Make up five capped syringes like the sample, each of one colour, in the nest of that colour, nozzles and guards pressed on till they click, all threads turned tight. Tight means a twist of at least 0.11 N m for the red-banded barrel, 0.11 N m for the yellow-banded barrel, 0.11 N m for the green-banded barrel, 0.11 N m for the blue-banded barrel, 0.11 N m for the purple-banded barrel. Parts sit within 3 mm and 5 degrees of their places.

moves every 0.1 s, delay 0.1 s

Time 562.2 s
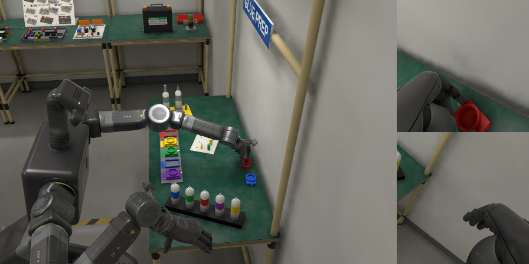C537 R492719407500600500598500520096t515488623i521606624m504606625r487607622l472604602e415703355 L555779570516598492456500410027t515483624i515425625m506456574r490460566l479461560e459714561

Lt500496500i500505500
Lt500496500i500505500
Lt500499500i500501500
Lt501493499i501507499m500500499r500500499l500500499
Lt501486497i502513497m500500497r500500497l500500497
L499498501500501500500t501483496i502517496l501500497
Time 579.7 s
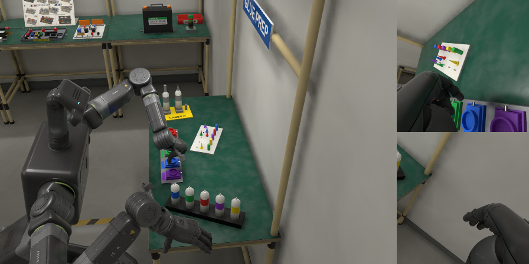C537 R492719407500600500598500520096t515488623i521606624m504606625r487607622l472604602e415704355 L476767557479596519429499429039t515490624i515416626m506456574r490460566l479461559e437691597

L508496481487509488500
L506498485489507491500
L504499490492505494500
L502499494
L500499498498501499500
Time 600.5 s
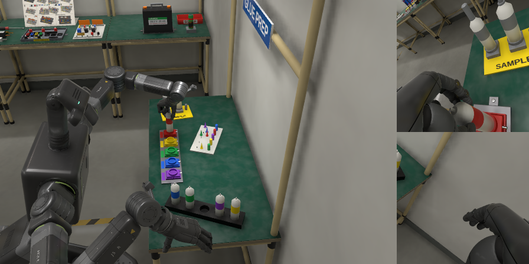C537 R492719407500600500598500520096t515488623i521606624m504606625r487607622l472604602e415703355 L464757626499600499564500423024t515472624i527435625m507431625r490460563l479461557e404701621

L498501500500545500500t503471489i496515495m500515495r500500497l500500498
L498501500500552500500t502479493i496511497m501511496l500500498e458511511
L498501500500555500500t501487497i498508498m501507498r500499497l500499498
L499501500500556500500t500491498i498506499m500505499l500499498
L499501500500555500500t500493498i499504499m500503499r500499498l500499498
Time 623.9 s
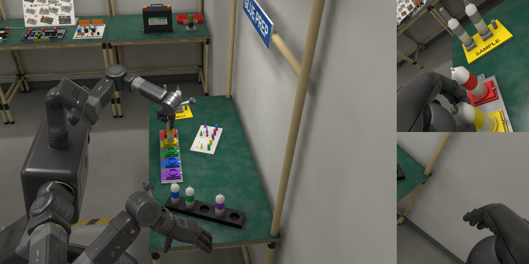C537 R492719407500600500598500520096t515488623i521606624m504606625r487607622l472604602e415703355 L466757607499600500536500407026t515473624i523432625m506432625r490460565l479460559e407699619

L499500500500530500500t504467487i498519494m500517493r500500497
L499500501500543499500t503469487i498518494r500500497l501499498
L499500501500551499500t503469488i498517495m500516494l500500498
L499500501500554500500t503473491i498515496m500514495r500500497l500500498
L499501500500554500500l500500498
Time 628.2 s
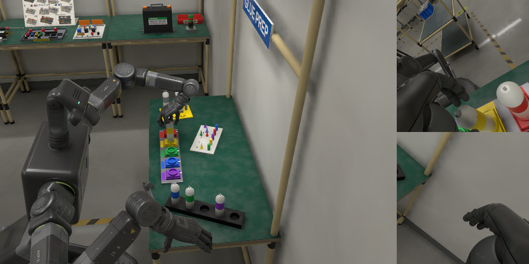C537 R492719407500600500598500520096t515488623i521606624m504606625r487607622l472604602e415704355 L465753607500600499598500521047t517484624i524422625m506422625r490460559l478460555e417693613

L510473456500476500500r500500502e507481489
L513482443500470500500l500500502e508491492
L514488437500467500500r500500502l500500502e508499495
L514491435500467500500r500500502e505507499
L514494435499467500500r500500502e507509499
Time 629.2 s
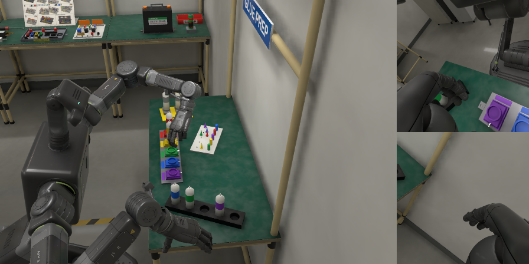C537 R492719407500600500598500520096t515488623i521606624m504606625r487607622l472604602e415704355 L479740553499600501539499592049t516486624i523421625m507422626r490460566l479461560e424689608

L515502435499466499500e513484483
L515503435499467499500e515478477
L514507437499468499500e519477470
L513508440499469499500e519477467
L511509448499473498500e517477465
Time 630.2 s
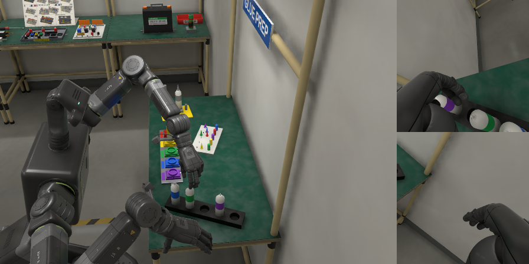C537 R492719407500600500598500520096t515488623i521606624m504606625r487607622l472604602e415704355 L491747501499600500449499586049t516486624i523421625m507422626r490460566l479461560e438669581

hold
hold
L500506500501500499500
L500514500
L500521500
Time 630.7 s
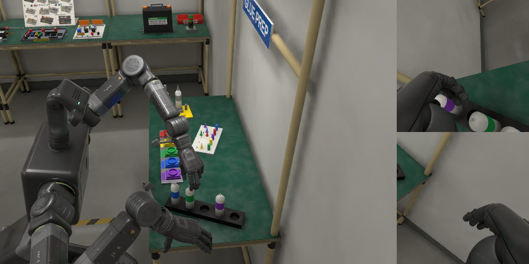C537 R492719407500600500598500520096t515488623i521606624m504606625r487607622l472604602e415704355 L491750501500600500447500585049t516486624i523421625m507422626r490460566l479461560e439669579

L500521501
L499520501e508511499
L499516501e508514502
L499512501e506513504
L499509501e504509503
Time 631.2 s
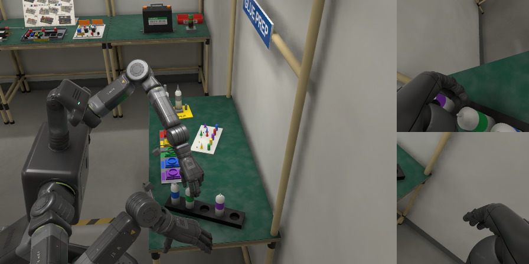C537 R492719407500600500598500520096t515488623i521606624m504606625r487607622l472604602e415704355 L492760501500600500447500585049t516486624i523421625m507422626r490460566l479461560e442674579

L499505501e503507502
Le501502500
hold
hold
hold
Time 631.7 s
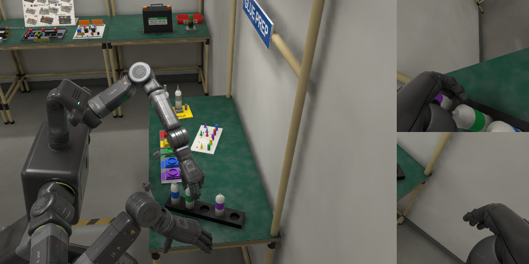C537 R492719407500600500598500520096t515488623i521606624m504606625r487607622l472604602e415704355 L492762501500600500447500585049t516486624i523421625m507422626r490460566l479461560e443675579

Lt499495500i500505500m500506500
hold
Lt500495500i500505500m500506500
Lt500496500i500505500m500506500
Lt500496500i500505500m500506500
Lt500496500i500505500m500506500
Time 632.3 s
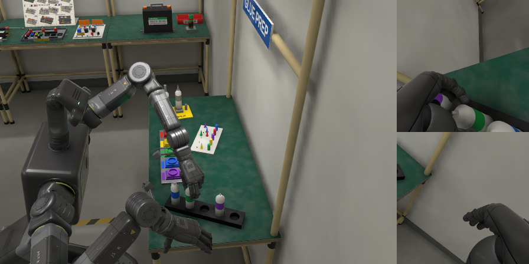C537 R492719407500600500598500520096t515488623i521606624m504606625r487607622l472604602e415704355 L492762501500600500447500585035t515479624i523428625m507431626r490460566l479461560e443675579

Lt500496500i500505500m500506500
Lt500501500i500505500m500501499
Li500505500
Li500505500
Lt500498500i500501500m500501500
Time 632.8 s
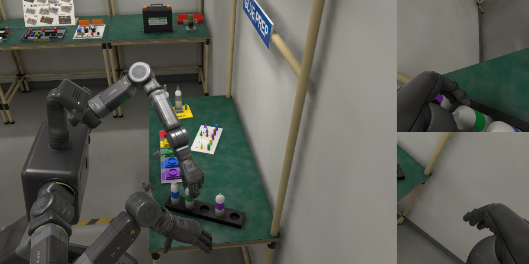C537 R492719407500600500598500520096t515488623i521606624m504606625r487607622l472604602e415704355 L492762501500600500447500585030t515480625i524436626m507433625r490460566l479461560e443675579

Lt501490499i500502499m499504499r500500499l500500499
Lt501487497i499504498m499505498r500500497l501500497
Lt501487497i499505498m500506498
L499493501t501487497i499507498m500507498r500500497l501500497
L499482501t501485497i499508498m500508497r500500497l500500498
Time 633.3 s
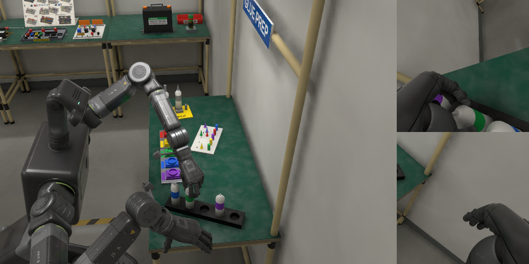C537 R492719407500600500598500520096t515488623i521606624m504606625r487607622l472604602e415704355 L492762501500600500447500585027t515477624i523436625m506434625r491460564l479461557e443675579

L497474507500494500500l500500498
L494472517500484500500t501484496r499500497l500500498e479474506
L491476528500474500500t501482496i499508498m500509497l500499498e472467506
L489482536500468500500t501480495i499510497m500510496r500499497l500499498e469468507
L488487541500464500500t501479494l500499498e471480514
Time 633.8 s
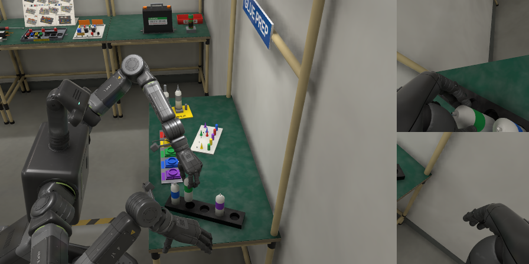C537 R492719407500600500598500520096t515488623i521606624m504606625r487607622l472604602e415704355 L489751508500600501428500570026t515477624i524436625m507434625r490460559l479460554e432663583

L488491543500462500500m499511496r500499498l500499498e477500526
L488493546500460500500e482515535
L488494547500461500500r499499499l500499499e485522535
L487495547500460500500e488525533
L486496547500460501500e490524527
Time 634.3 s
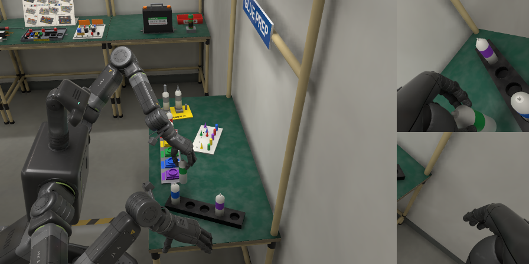C537 R492719407500600500598500520096t515488623i521606624m504606625r487607622l472604602e415704355 L484747530500600500401500512026t515476624i524437625m506434625r490458557l478458551e422669598

L486496547500461501500r500499499e491521521
L486498547500461501500e491515516
L486499548500460501500e491508510
L486499547501460501500e493506508
L486500548501460501500e494512510
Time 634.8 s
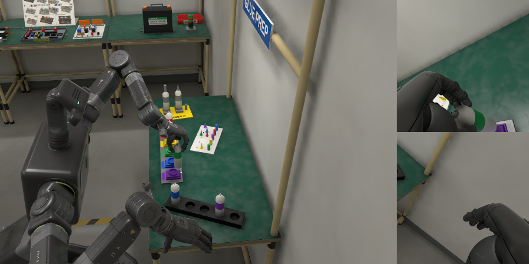C537 R492719407500600500598500520096t515488623i521606624m504606625r487607622l472604602e415704355 L478746551500600499412500453026t515476624i524437625m506434625r490458556l478458551e417675606

L486501547500460501500
L486503547500461501500
L486504546500461501500
L487505542501464501500
L488506537501468501500e495505505
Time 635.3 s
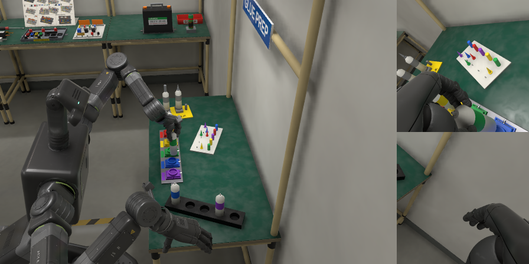C537 R492719407500600500598500520096t515488623i521606624m504606625r487607622l472604602e415704355 L471747576501600499466500406026t515476624i524437625m506434625r490457556l478458551e412682612

L491507529500474501500e497504503
L493508521500481501500e499504502
L495507513500487500500
hold
L499500501500498500500
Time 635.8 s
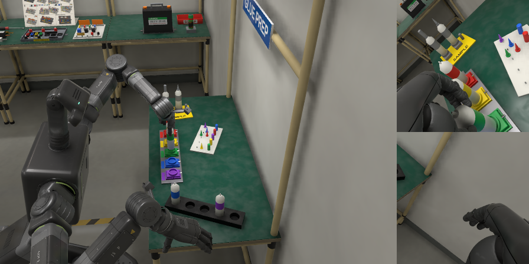C537 R492719407500600500598500520096t515488623i521606624m504606625r487607622l472604602e415704355 L468751587500600500502500400026t515476624i524437625m506434625r490457556l478458551e411684613

hold
hold
L499505501
L499511503501500501500
L499513502t500481495i498510497r500499500
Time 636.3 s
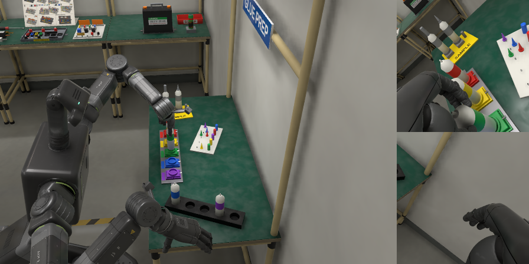C537 R492719407500600500598500520096t515488623i521606624m504606625r487607622l472604602e415704355 L468752587500600500502500400026t515476624i524437625m506434625r490457556l478458551e412684613

L499509501500500500500
L499504500
L498501500500502500500
L498501500500514500500t500482496i498509497m500510496
L499501500500528500500t500483496
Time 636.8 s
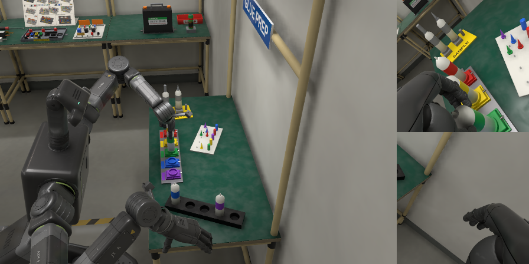C537 R492719407500600500598500520096t515488623i521606624m504606625r487607622l472604602e415704355 L468756588500600501500501400026t515476624i524437625m506434625r490457556l478458551e412686614

L499502499499543500500e464527523
L498502499499552500500t501482495e453542526
L498501500500557500500t501480495
L497501500500558500500t501479494i498510497m500511496
L498501500500558500500t501476493i498512496m500512495
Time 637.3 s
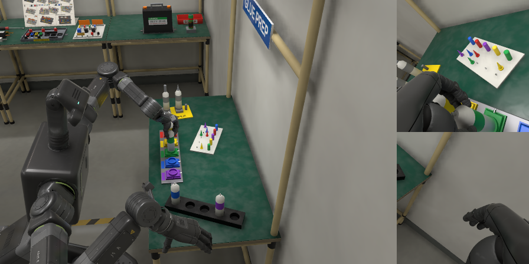C537 R492719407500600500598500520096t515488623i521606624m504606625r487607622l472604602e415704355 L468756587499600500429500429026t515477624i523437625m506435625r490457556l478458551e390702624

L498501500500556499500t501475493
L498502500500552499500
L498501500500551499500
L498501501500549500500t500476493
L498502501499548500500t500478494i498511497m499511496
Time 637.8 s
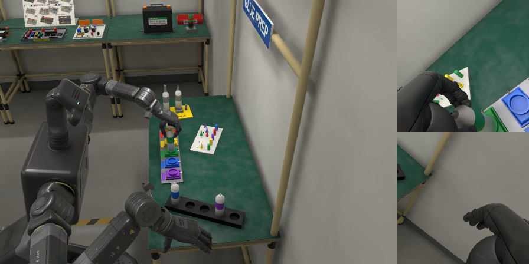C537 R492719407500600500598500520096t515488623i521606624m504606625r487607622l472604602e415704355 L468756587500600501401500513026t515476624i523437625m507435625r490457556l478458551e374712625

L498502501499547500500t500479494i499510497
L498502501499548499500m499510496
L498502501500549500500t500480495
L498502501500553500500t500481495i498509497
L498502501500556500500
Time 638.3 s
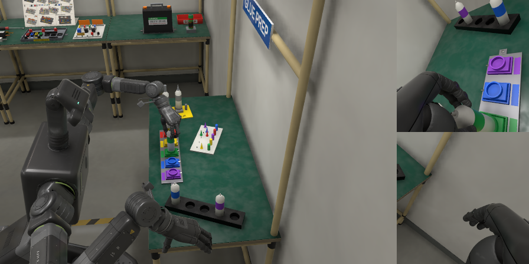C537 R492719407500600500598500520096t515488623i521606624m504606625r487607622l472604602e415704355 L467756587500600500434500576026t515476624i524437625m506434625r490457556l478458551e379710625

L499502501499558500500e549482493
L499502501500559500500t501480495i499510497
L499501502500559500500t501478494i499511497m500511496e553484485
L499501502500560501500i498511496
L500501502500559501500m500512496e548489480
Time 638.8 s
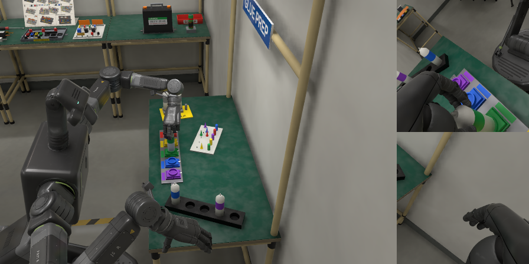C537 R492719407500600500598500520096t515488623i521606624m504606625r487607622l472604602e415704355 L467756587501600500525500597026t515476624i524437625m506434625r490457556l478458551e401702621

L500502501500559501500m500511496e542489479
L500501501500558500500
L500501501500559500500t501477493m499512495e529491482
L500501501500551501500t501476493i499512496
L500501500500540501500
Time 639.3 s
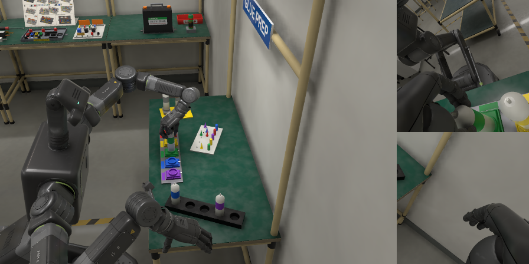C537 R492719407500600500598500520096t515488623i521606624m504606625r487607622l472604602e415704355 L467756588500600499595500532026t515476624i523437625m507434625r490457556l478458551e420697613

L499501500500524500500t501474492m500513495
Lt501475492
hold
L499501500500501501500t501476493m499512495
hold
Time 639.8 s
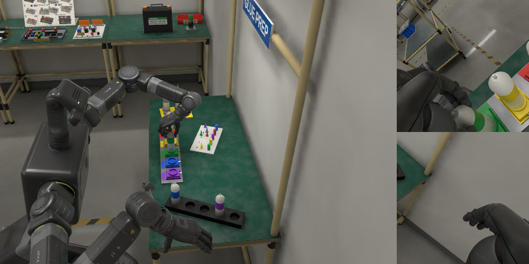C537 R492719407500600500598500520096t515488623i521606624m504606625r487607622l472604602e415704355 L467756588500600500600500494025t515476624i524437625m507434625r490457556l478458551e423696610

hold
Lt501484496i498508498m500508497
Lt500495499i499502499m500502499
Lt500501500i500499500m500499500
Lt500501500i500499500m500499500
Lt500502500i500498500m500498500
Lt500502500i500498500m500498500
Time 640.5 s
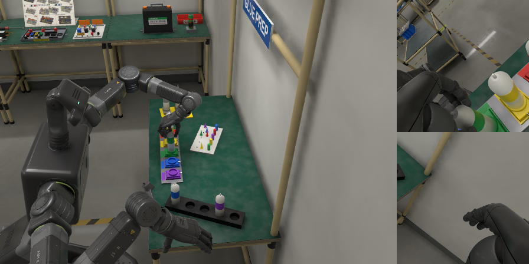C537 R492719407500600500598500520096t515488623i521606624m504606625r487607622l472604602e415704355 L467757588499600500600501493030t515479624i524435625m507432625r490457556l478458551e423696610

Lt500505500i500491500m500493500r500501502l500501501
Lt500506500i500489500m500492500r500502503l501502503
Lt500503500i500492500r500502506l501503504
Lr500500504l501501505
Lt500499500i500499500r500501503
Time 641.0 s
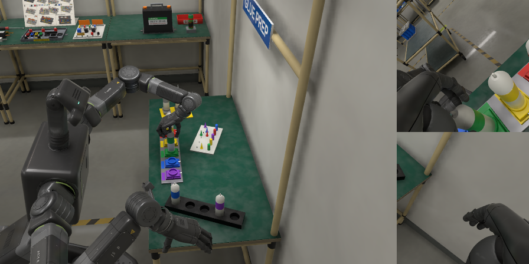C537 R492719407500600500598500520096t515488623i521606624m504606625r487607622l472604602e415704355 L467757588499600500600501493045t515484624i524424625m507424625r490459561l479461555e423696610

Lr500500502l500500502
L499499501500497500500r500500502l500500502
L499499500500485500500r500500502e496499502
L498499500500471499500r500500502l500500502
L498499500500457499500
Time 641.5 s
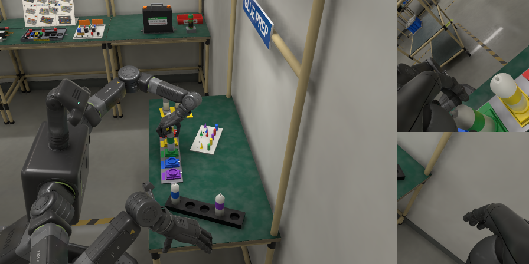C537 R492719407500600500598500520096t515488623i521606624m504606625r487607622l472604602e415704355 L467757588499600500600501506044t515483624i524424625m507424625r490459564l478461558e423696610

L498500500500448500500r500501501e480504513
L499499500500444500500r500501501
L499499499500443500500l501500500
L499499499499443500500e459508520
L499499499499443499500
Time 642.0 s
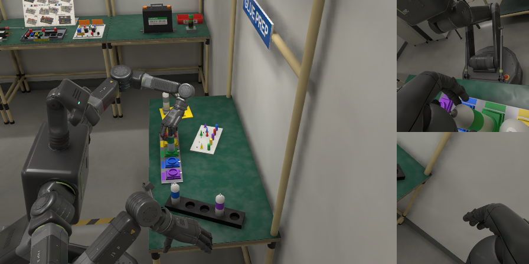C537 R492719407500600500598500520096t515488623i521606624m504606625r487607622l472604602e415704355 L467757587500600500557500582044t515483624i524424625m507424625r490460566l479461560e412699617

L500498499500443499500
L500499499500443500500
L500499499500443500500
L500499499500445499500
L500498499500446499500
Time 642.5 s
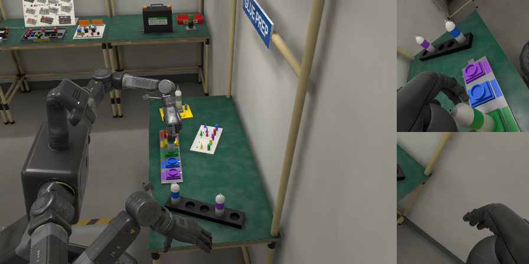C537 R492719407500600500598500520096t515488623i521606624m504606625r487607622l472604602e415704355 L467757587500600500464500593044t515483624i524424625m507424625r490460566l479461559e389705624

L500499499500449500500
L500499499500450500500
L500499500500451500500
L501499500500452499500
L501499501500452499500
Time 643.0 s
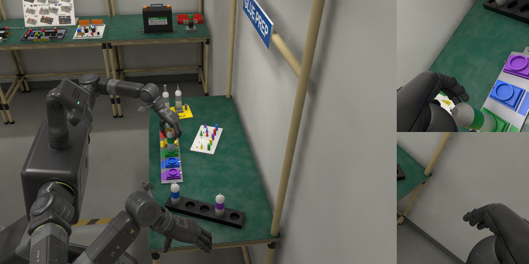C537 R492719407500600500598500520096t515488623i521606624m504606625r487607622l472604602e415704355 L467757587500600501403500526044t515483624i524424625m507424625r490460566l479461559e373713625

L501499501500452500500
L501499501500451500500
L501499501500448500500e538479499
L501499501500446500500
Re499498501 L501499501500444500500e557471490
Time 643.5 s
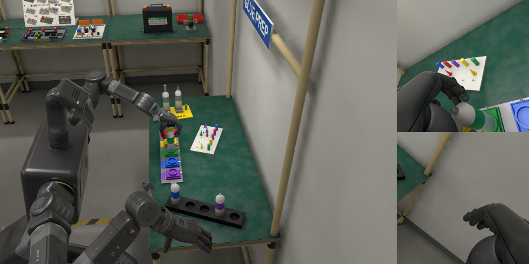C537 R492719407500600500598500520096t515488623i521606624m504606625r487607622l472604602e415703355 L468756588500600500413500452044t515483624i524424625m507424625r490460566l479461559e381709625

Re500501501 L500501501500443501500e561471485
L500499502501443501500
L499499501501449501500e548481480
L499499501501457501500
L499499501501473501500
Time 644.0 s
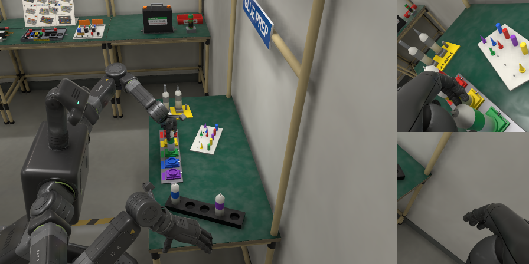C537 R492719407500600500598500520096t515488623i521606624m504606625r487607622l472604602e415704355 L468757588500600500491500400044t515483624i524424625m507424625r490460566l479461559e411696617

L499498501500488500500
L498499500
hold
hold
Lt500496500i500504500m500504500
Lt500490500i500510500m500509500
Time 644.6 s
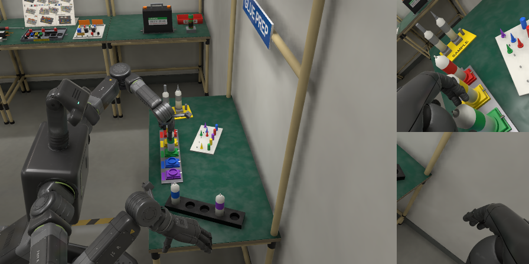C537 R492719407500600500598500520096t515488623i521606624m504606625r487607622l472604602e415704355 L468756588500600500502500400044t515483624i524424625m507424625r490460566l479461559e413695616

Lt501490499i499504500m500504500
Lt500501500
Lt500504500i500503500m499500500
Lt501484496i499509498m499509497r500500499l500500499
Lt504461485i498519494m499519493r500500497l500500497
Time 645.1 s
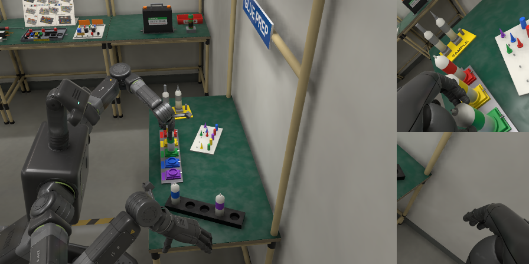C537 R492719407500600500598500520096t515488623i521606624m504606625r487607622l472604602e415704355 L468757588500600500502500400033t515479624i524432625m506429625r490460566l479461559e413695616

Lt507448471i497526489m499525488
L499499501500505500500t507452474m499523489r500500497l501500497
L499500500500517500500t505458480i497523492m500521491r500500497l501499498
L499501500500532500500t504466486i496518494m502518493l501499498e475503511
L499501500500544500500t503469488i496516495m502516494r500500497l500500498
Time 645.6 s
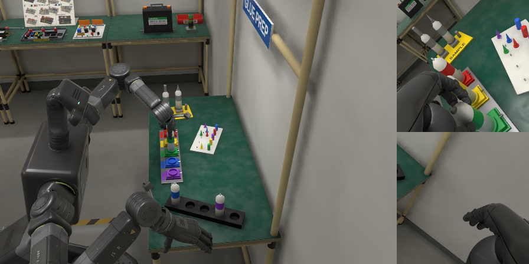C537 R492719407500600500598500520096t515488623i521606624m504606625r487607622l472604602e415703355 L468757588500600500487500401024t516472623i525434625m504433624r490460561l479460555e408696618

L499501500500551500500t503471489i496514496m501514495l500500498
L499501500500555500500t502473490i497513496m501513495r500499497l500500498
L499501500500555500500t501475491i497512496m501512496l500499498
L499501500500555500500t500479493m501511496
L499501500500555500500i498511497r499499499l500499499
